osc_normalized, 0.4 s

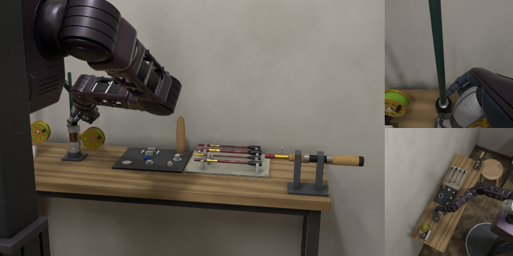R 545 158 108, 10 65 -75, 99 -16 0, 17, tips 9 19 104, 15 60 106, 6 37 53, -8 35 48, -19 34 44. Base. Camera -802 -627 537, 91 29 -28, 30 -95 0

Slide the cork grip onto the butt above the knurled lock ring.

[0.005, -0.001, -0.004, 0.000, 0.000, 0.000, 0.42, 0.013, -0.001, 0.000, -0.012, -0.009, -0.004, 0.000, 0.002, 0.040, 0.000, -0.007, 0.030, 0.006, -0.008, 0.031, 0.000, 0.000, 0.000]
